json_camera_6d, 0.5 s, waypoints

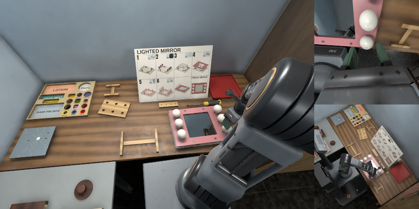R 332 82 631, -1 60 80, 93 -30 24, 49. Base. Head -7 53. Camera 1454, 0 -60 -80
{"arm": {"position": [0.332, 0.082, 0.631], "rotation": [-0.378, -0.740, 0.557, 0.926, -0.295, 0.236], "gripper": 0.049}, "base": [0.000, 0.000, 0.000], "head": [-0.130, 0.923]}

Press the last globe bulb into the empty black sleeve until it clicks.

{"arm": {"position": [0.333, 0.046, 0.583], "rotation": [-0.378, -0.739, 0.557, 0.926, -0.294, 0.238], "gripper": 0.049}, "base": [0.000, 0.000, 0.000], "head": [-0.131, 0.923]}
